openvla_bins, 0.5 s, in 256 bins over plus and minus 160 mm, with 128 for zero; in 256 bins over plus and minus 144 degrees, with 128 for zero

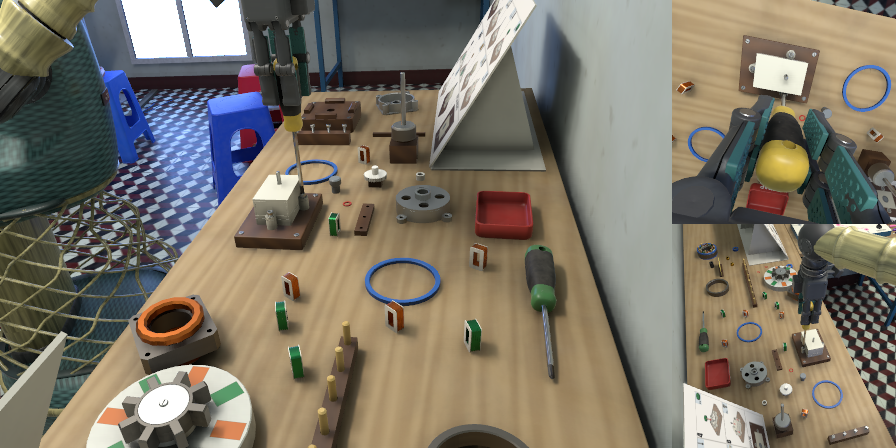R -67 -185 749, 10 86 50, 30 -50 81, 30. Camera 423, -8 -86 -51

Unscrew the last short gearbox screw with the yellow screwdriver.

128 129 126 124 81 100 48
